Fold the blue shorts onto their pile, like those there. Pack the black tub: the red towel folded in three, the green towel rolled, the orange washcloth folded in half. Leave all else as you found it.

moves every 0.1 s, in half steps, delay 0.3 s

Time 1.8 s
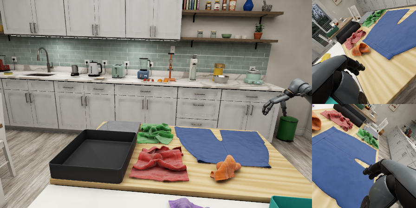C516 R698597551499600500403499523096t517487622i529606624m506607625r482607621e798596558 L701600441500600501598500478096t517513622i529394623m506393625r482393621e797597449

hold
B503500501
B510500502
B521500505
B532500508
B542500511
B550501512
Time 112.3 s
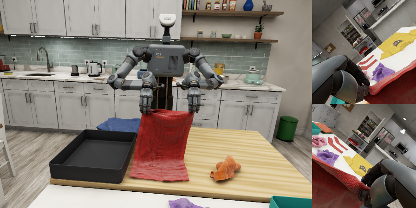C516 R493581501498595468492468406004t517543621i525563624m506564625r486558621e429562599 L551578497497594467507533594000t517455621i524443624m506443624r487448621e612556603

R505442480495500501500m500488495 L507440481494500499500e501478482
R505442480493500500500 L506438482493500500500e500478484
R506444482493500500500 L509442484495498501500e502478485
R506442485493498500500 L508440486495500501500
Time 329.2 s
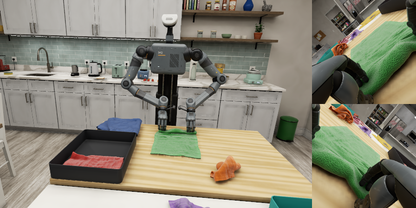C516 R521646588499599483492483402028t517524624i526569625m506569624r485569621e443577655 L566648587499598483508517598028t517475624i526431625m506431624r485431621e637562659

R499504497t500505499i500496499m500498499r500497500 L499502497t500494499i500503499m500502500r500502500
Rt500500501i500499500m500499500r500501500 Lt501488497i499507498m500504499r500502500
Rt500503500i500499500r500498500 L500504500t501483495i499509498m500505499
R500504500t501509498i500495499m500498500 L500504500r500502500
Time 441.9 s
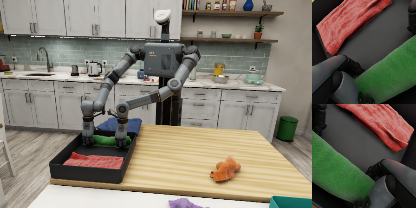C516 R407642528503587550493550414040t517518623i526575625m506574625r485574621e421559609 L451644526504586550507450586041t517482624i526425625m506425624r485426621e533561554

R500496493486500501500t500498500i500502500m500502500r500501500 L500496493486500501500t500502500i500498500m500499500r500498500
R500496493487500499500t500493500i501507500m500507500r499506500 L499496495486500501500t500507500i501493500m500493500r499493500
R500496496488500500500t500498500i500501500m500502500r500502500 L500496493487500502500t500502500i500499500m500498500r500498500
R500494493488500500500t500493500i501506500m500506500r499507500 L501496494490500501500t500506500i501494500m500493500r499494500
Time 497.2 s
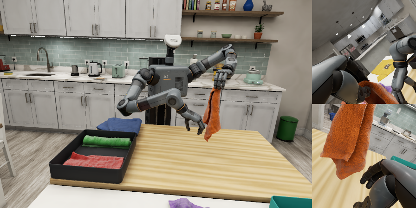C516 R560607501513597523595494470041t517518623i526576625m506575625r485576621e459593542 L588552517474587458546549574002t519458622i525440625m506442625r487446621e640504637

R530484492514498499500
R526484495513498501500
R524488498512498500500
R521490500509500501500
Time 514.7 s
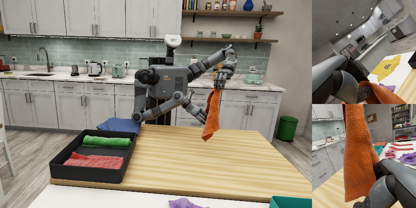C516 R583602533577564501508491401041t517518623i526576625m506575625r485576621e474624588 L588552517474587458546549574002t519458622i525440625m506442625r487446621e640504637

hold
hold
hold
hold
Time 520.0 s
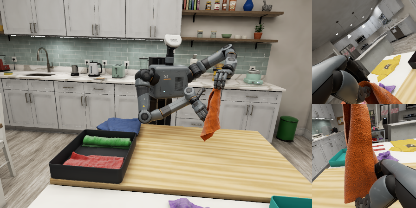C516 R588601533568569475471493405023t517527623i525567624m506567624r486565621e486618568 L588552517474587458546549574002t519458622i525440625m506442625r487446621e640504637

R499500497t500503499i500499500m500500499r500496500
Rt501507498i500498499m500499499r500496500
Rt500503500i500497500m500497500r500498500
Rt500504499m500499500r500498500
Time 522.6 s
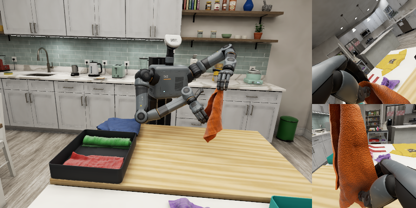C516 R581602526561576479480490403000t517542621i525558624m506557623r487554621e479616564 L592554516481588458536547581002t519458622i525440625m506441625r487446621e640503638

R475490471496490514500 L514512496504482498500
R477490472499490513500 L514514496503482499500
R477490472499492513500 L514516496504484500500
R479490472496492514500 L514520496505484499500e505510491
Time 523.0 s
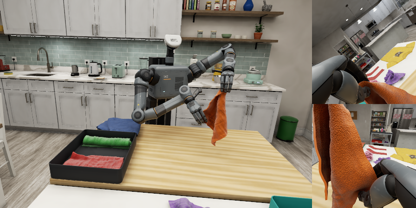C516 R575601520554582482487487402000t517542621i525558624m506556623r487554621e475613559 L597557515487590458526544586002t518458622i525440625m506441625r487446621e639503638

R479488472496490514500 L512520495505482499500i499510496
R480488474497490512500 L512520495504482500500
R480486474496490511500 L509520496503484499500
R483484474496490511500 L509522496504484498500e506512485
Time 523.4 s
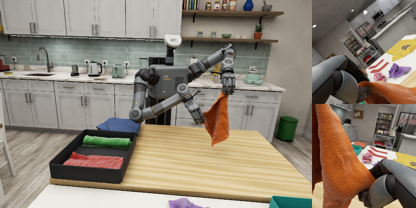C516 R570599514546587484496485401000t517542621i525558624m506556623r487554621e473611555 L600561515493591460516540590002t518459622i525440625m506441625r487446621e640505637

R483484474496492514500 L507522495504482500500e506512482
R486484473496492514500 L507524495504482500500e505510480
R486482473496490511500 L506524494504484500500e503508479
R487482474496490511500 L506526494504484500500
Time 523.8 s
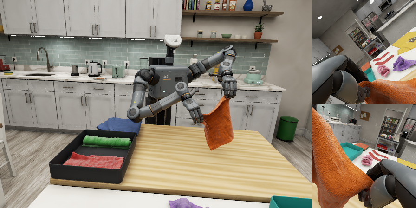C516 R566596509540591485504482402000t517542621i525558624m506556623r487554621e470607551 L602565514498593462504538593002t518459622i525440624m506441625r487446621e641507633

R486482476495490513500 L503526495504482500500
R489482475493490512500 L501526494504482500500
R489482475493490512500 L501526494504484500500
R491482476493490512500 L500526493504484500500
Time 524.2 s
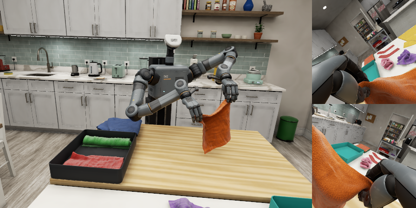C516 R563593503532594485513480403000t517542621i525558624m506556623r487554621e469602547 L603571512503594466492534594002t517459622i525440624m506441625r487446621e642508629

R493480477494490510500 L500526493504482500500
R494480478494490510500 L498528492504482500500
R494480478493490512500 L498526492504484500500
R495482481494490510500 L498524492503486502500
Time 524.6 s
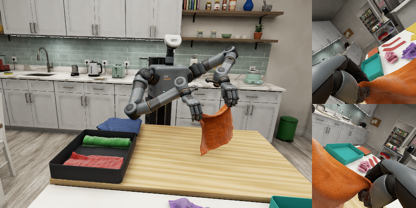C516 R560589498524595482522477405000t517542621i525558624m506556623r487554621e468598543 L604577511506595470480531593002t517459622i525441624m506441625r487446621e640508622

R497484485495492509500 L497522494503486502500
R498486487496494507500 L496516495502490501500e487496479
R501490491497496505500 L498510496502494501500
hold
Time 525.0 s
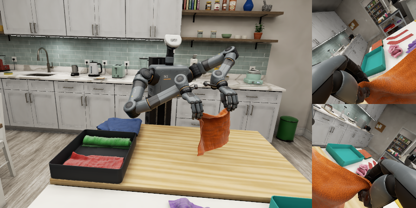C516 R559585493518596480531475408000t517542621i525558624m506556623r487554621e467594540 L603583509508596474469527591002t517459622i525441624m506441625r487446621e638509616

R500498500 L500502500
hold
hold
hold
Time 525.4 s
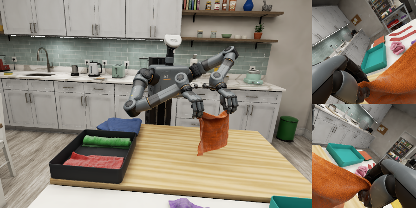C516 R559583492515596478534474409000t517542621i525558624m506556623r487554621e468593539 L603584509509597475465526590002t517459622i525441624m506441625r487446621e636508614

hold
L499500502500498500500
hold
hold
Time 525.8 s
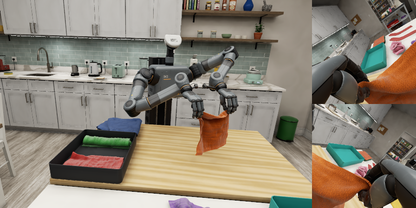C516 R559583492515596478534474409000t517542621i525558624m506556623r487554621e468593539 L603585509509597475465526590002t517459622i525441624m506441625r487446621e636508614

hold
hold
hold
hold
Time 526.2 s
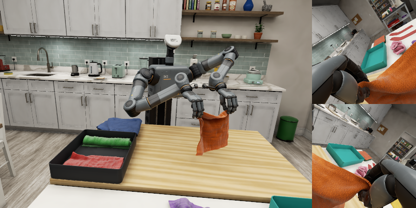C516 R559583492515596478534474409000t517542621i525558624m506556623r487554621e468593539 L603585509509597476464526590002t517459622i525441624m506441625r487446621e636508614

hold
hold
hold
hold
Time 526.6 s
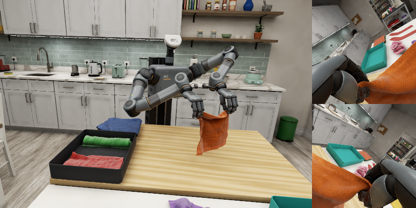C516 R559583492515596478534474409000t517542621i525558624m506556623r487554621e468593539 L603585509509597476464526590002t517459622i525441624m506441625r487446621e636508614

hold
L500500500
R500500500e494492499
Re492488502 Le502494497
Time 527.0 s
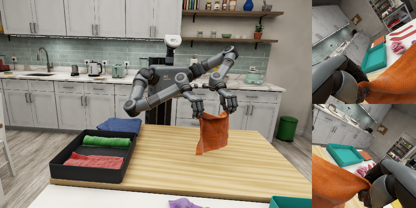C516 R559583492515596478534474409000t517542621i525558624m506556623r487554621e468593539 L603585509509597476464526590002t517459622i525441624m506441625r487446621e636508614

Re491488507 Le501490494
R499502502e490488508 L500502500e503488490
Re488484512 Le503486488
Re487480514 Le504484486
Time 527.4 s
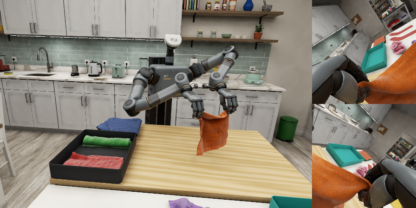C516 R559583492515596478534474410000t517542621i525558624m506556623r487554621e467592539 L603585509509597476464526590002t517459622i525441624m506441625r487446621e636508613

R500502500e487476514 Le504482486
Re486474515 Le505482484
Re488472516 Le505480484
Re488472516 L500500500e503480483
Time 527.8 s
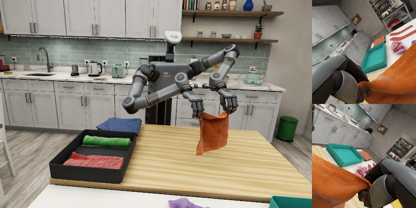C516 R559583492515596478534474410000t517542621i525558624m506556623r487554621e464587542 L603585509509597476464526590002t517459622i525441624m506441625r487446621e637504610

R499500502e489472515 Le503482483
Re489472515 Le502482485
Re490474513 Le501484487
Re493476512 L500500500e502486489
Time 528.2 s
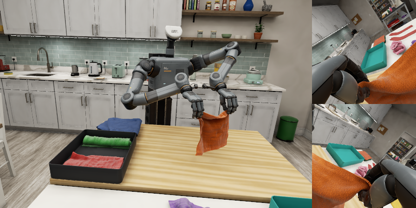C516 R559584492515596478534474409000t517542621i525558624m506556623r487554621e462580545 L603585509509597476464526590002t517459622i525441624m506441625r487446621e638499606

Re494480510 Le502488492
R500498500e496484507 L500498500e501490494
Re497488505 Le500492496
L500498500
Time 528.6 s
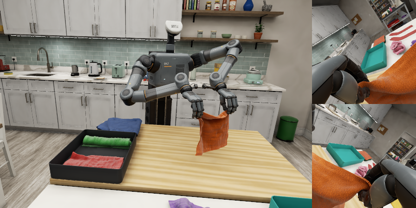C516 R559583492515596478534474410000t517542621i525558624m506556623r487554621e460575548 L603585509509597476464526590002t517459622i525441624m506441625r487446621e638496604

hold
hold
hold
hold
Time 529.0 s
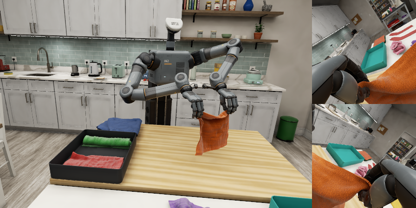C516 R559583492515596478534474409000t517542621i525558624m506556623r487554621e460574548 L603585509509597476464526590002t517459622i525441624m506441625r487446621e638495603

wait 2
L499500502e516524509
Le529552517
Le535566523
Le531566523
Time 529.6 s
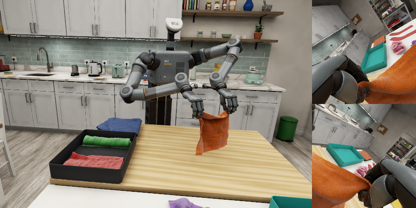C516 R559583492515596478534474409000t517542621i525558624m506556623r487554621e460574548 L603584509509597476464526590002t517459622i525441624m506441625r487446621e639497603

Le522568518
L500502500501502498500e518570517
Le513570517
Le510576518
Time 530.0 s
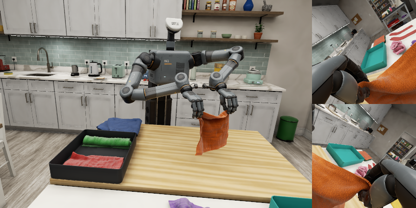C516 R559583492515596478534474410000t517542621i525558624m506556623r487554621e460574548 L603585509509597476464526590002t517459622i525441624m506441625r487446621e645511608

L499500502e506576517
Le502576517
L497500501e495580516
Le491580516
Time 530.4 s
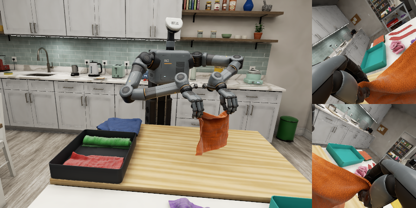C516 R559583492515596478534474409000t517542621i525558624m506556623r487554621e460573548 L603585509509597476465526590002t517459622i525441624m506441625r487446621e648527612

Le485580514
L497500501e479582513
Le471584513
Le463584511
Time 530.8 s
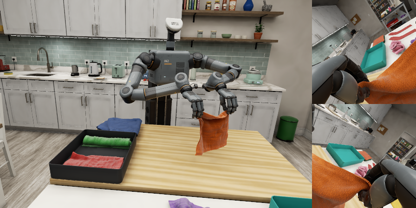C516 R559583492515596478534474409000t517542621i525558624m506556623r487554621e460574548 L603585509509597476465526590002t517459622i525441624m506441625r487446621e646543615

L498500499e456582511
Le448582509
L497500501e440580507
Le432576504
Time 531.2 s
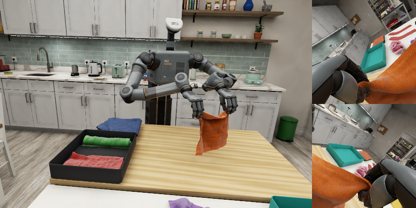C516 R559583492515596478534474409000t517542621i525558624m506556623r487554621e460574548 L603584509509597476465526590002t517459622i525441624m506441625r487446621e641557617

L497500501e426570503
Le420564502
Le413558498
L498498499e410550496
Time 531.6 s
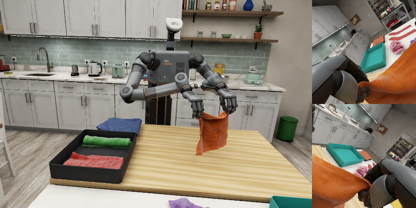C516 R559583492515596478534474409000t517542621i525558624m506556623r487554621e460574548 L603585509509597475464526590002t517459622i525441624m506441625r487446621e625578619

R500498504500498500500 L496498502500500500500e416538497
R495498516502498501500 L496498519503500499500e450522506
R493498528504498505500 L496498535504498500500
R490496541505496507500 L495496548508496502500t502487495
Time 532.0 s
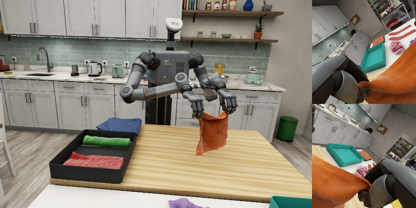C516 R559583492515596478534474410000t517542621i525558624m506556623r487554621e460574548 L603585509509597475464526590002t517459622i525441624m506441625r487446621e606588619

R489496547507494509500 L494496557508496502500
R485498549507496509500 L492498558510496503500
R482498550507496509500 L489500558510496503500
R482498550508496507500 L486500556510498503500
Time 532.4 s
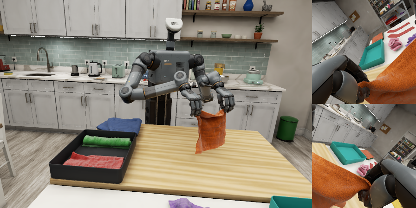C516 R557583498512597481537478410000t517542621i525558624m506556623r487554621e459574549 L602584517508598479463522590002t517459622i525441624m506441625r487446621e604590622

R482500550509498508500 L486502556510498503500
R482502550509498508500 L485504554511498504500
R482502550510498506500 L483504553511500504500
R481504549510500506500e490502508 L479504552511500504500
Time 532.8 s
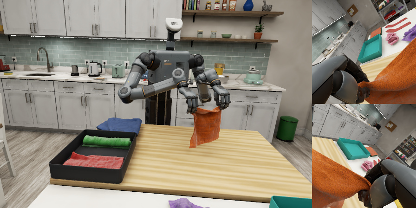C516 R553583511507599487541486410000t517542621i525558623m506556623r487554621e457575551 L599584531506599487460515590002t517459622i525441624m506441625r487446621e602593630

R478506550510500506500 L478506554511500504500
R477506551510500506500 L479508552511500504500
R477506551511500504500 L479508552511500504500
R477506551511500504500i499492498e494520526 L479508552513500505500e477508524
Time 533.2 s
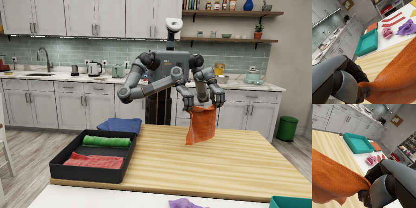C516 R549584520503600494542493409000t517542621i525558623m506556623r487554621e455576553 L596585541504600493459508591002t517459622i525441624m506441625r487446621e600594634

R475506550511500504500e527564573 L480508551512500507500e475508523
R477506547510500506500r500499500e563594618 L480508546510500506500
R479508539509500505500t501511496i499491497m500497499e574582627 L483508541510500503500
R486506529507500504500e560552603 L489506531508500502500
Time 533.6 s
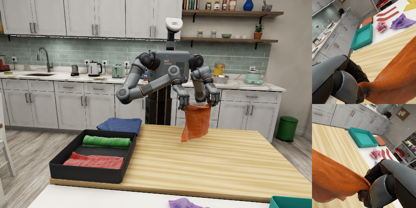C516 R543585533500600502542502409000t517542621i524558624m506556623r487554621e455583562 L590587554499600502459497591002t517459622i525441624m506441625r487446621e595596641

R489504519e541528568 L492504518
Rt502512496e522512534 L494502506502500501500
R497502501r500499500
hold
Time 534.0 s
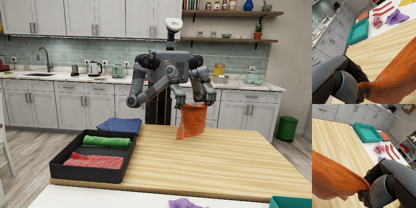C516 R540587540497600508542508409000t517542621i524558624m506556623r487554621e467595584 L587588561497600507459492591002t517459622i525441624m506441625r487446621e594597645

Ri499490497m500497499
hold
hold
Rt502513495m500496499r500499500
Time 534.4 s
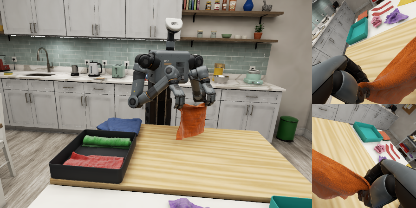C516 R539587540497600508542508409000t517542622i524558624m506556623r487553621e468596586 L587588561497600508459492591002t517459622i525441624m506441625r487446621e594597645

R502498501i499490496
hold
hold
R500500500
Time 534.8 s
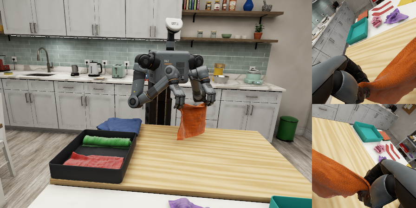C516 R539587540497600508542508409000t517541622i524557624m506555624r487552621e468596585 L587588561497600508459492591002t517459622i525441624m506441625r487446621e594597645

hold
hold
hold
hold
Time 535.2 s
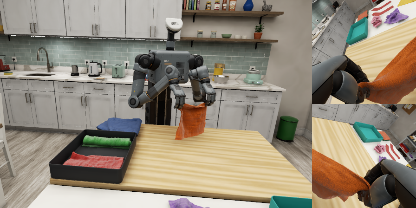C516 R539587540497600508542508409000t517541622i524557624m506555624r487552621e468596585 L587588561497600508459492591002t517459622i525441624m506441625r487446621e594597645

hold
hold
hold
hold
